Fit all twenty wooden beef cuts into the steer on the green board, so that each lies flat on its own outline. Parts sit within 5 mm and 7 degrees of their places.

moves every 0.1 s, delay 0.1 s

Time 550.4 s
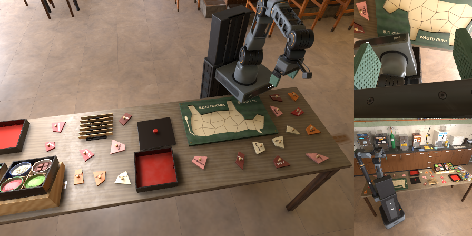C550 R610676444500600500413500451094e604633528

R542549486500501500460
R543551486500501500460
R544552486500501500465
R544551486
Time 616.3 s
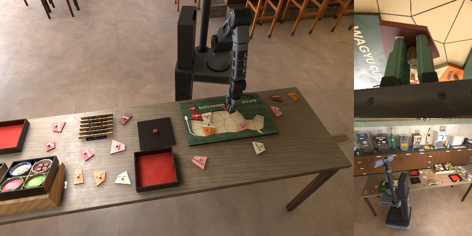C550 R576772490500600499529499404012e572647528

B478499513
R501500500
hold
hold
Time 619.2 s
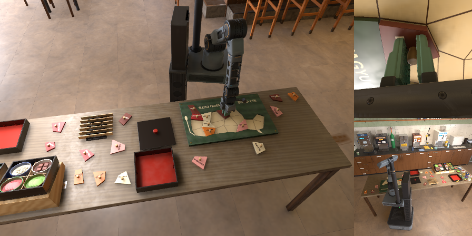C550 R572788493501600499532499405012e566657519

hold
hold
R500500500500500500510
R500500500500500500508
hold
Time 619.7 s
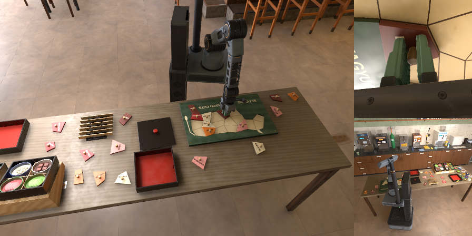C550 R572788493501600499532499405012e566657519

hold
hold
hold
R500495500500500500511
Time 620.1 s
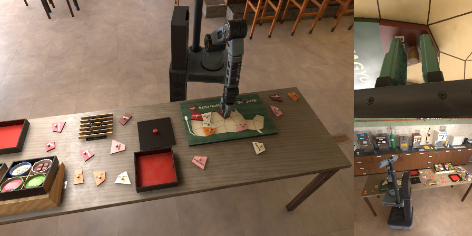C550 R572788493501600499532499405020e566657519

R500485500
R506479500
R518479502500501500500
R532484503500502501500
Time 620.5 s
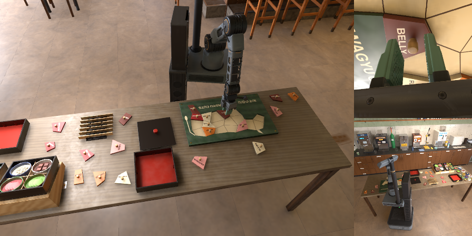C550 R574782493501600499531498405031e566654523

R544489504500503501500
R551494504501504500500
R553497505501505499500
R553499505500506499500
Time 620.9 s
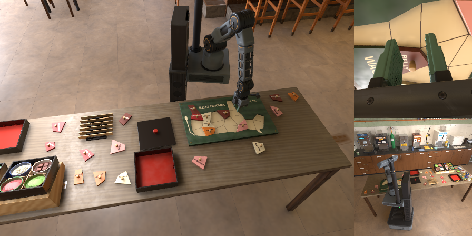C550 R592777495500600499527499404031e575651529

R553500505500507500500
R552501505500508500500
R553501504500509500500
R552501504501510499500
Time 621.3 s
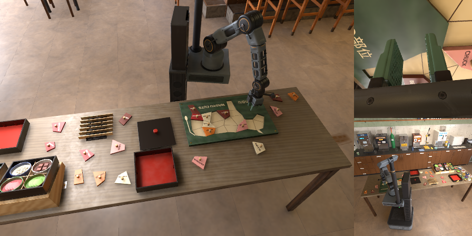C550 R615777497500600499516499401031e587654532

R553500505501509499500
R553501505500507500500
R553502505500506500500
R549505505500505499500
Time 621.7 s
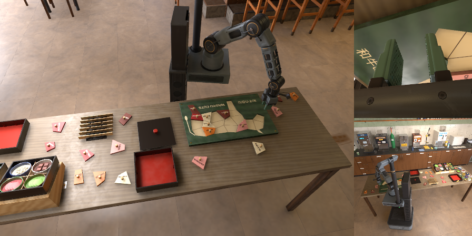C550 R638778499499600500504500400031e598660534

R542508504500504499500
R531511503500503500500
R517513501500502500500
R507511500
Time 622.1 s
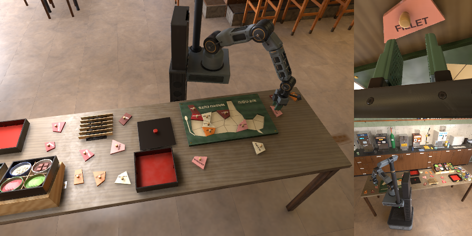C550 R654781500499600500498500400031e607669535

hold
hold
hold
R508503502
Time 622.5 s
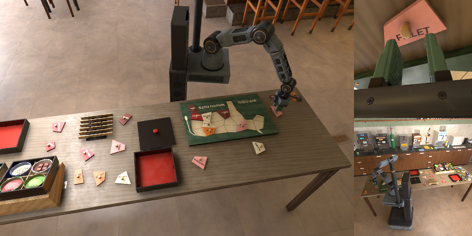C550 R655783500500600500498500400031e609671535

R515506504500500500490
R512513504
R504518502
R500515500
